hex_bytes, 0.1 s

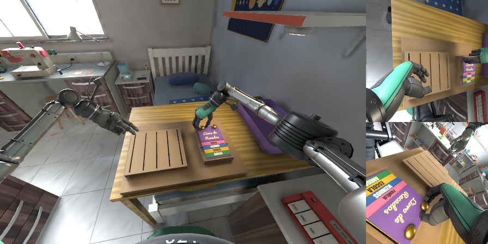R 105 469 463, 0 100 -1, -95 0 -32, 35, tips 15 22 125, 24 72 125, 6 72 125, -10 40 66, -21 39 59. L -206 369 342, 82 45 -35, 11 -73 -67, 21, tips 11 -37 124, 21 -80 125, 4 -67 125, -10 -40 66, -22 -39 59. Base. Head -2 41. Camera 557, 0 69 73, 100 0 0

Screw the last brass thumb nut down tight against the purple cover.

7FD803807800800833C16800800800800800800800800800800800800800800800800800800800800800C76800800800800800800800800800800800800800800800800800800800800
